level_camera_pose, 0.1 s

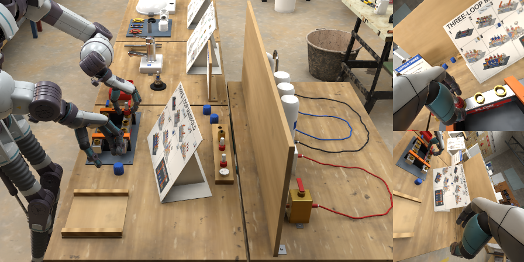R -261 849 1120, 38 88 -30, 56 4 82, 52, tips 21 22 153, 30 94 155, 6 94 155. L -297 1081 1754, 1 100 0, -98 1 -21, 36, tips 22 -29 153, 30 -87 154, 6 -86 155. Base. Camera 1185, 0 56 83, 100 -1 0
R435712530538588470556504582052t500500500i500500500m500500500 L426770689501600500402501479036t500500500i500500500m500500500 B500500500

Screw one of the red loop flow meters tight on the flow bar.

R435713530i500500499 L426770688501600500402501479028t500494500i500504500m500506499
